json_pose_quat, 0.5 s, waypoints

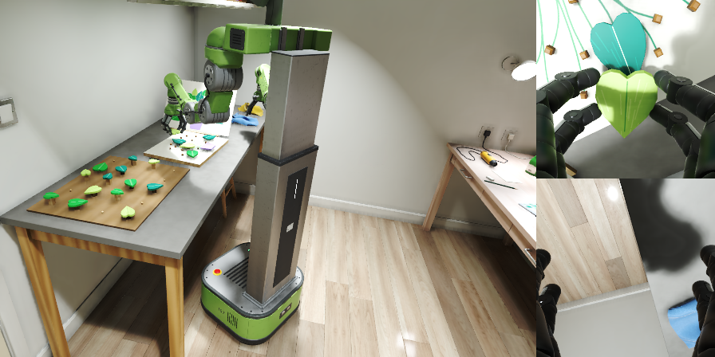R 410 -430 135, 0 0 -100, 97 24 0, 126, tips 18 -74 147, 18 74 147, -18 74 147, -18 -74 147. L 591 41 84, -1 1 -100, 14 99 1, 46, tips 18 32 146, 18 -30 146, -18 -30 146, -18 31 146. Base. Camera -816 1071 714, 53 -72 -45, -77 -63 10
{"right": {"position": [0.410, -0.430, 0.135], "rotation": [0.001, -0.618, -0.786, -0.002], "gripper": 0.126, "thumb": [0.018, -0.074, 0.147], "index": [0.018, 0.074, 0.147], "middle": [-0.018, 0.074, 0.147], "ring": [-0.018, -0.074, 0.147]}, "left": {"position": [0.591, 0.041, 0.084], "rotation": [0.003, -0.068, -0.998, -0.005], "gripper": 0.046, "thumb": [0.018, 0.032, 0.146], "index": [0.018, -0.030, 0.146], "middle": [-0.018, -0.030, 0.146], "ring": [-0.018, 0.031, 0.146]}, "base": [0.000, 0.000, 0.000]}

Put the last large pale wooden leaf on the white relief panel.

{"left": {"position": [0.609, -0.018, 0.061], "rotation": [0.000, -0.051, -0.999, 0.001], "gripper": 0.031, "thumb": [0.018, 0.029, 0.146], "index": [0.018, -0.027, 0.146], "middle": [-0.018, -0.027, 0.145], "ring": [-0.018, 0.028, 0.146]}}
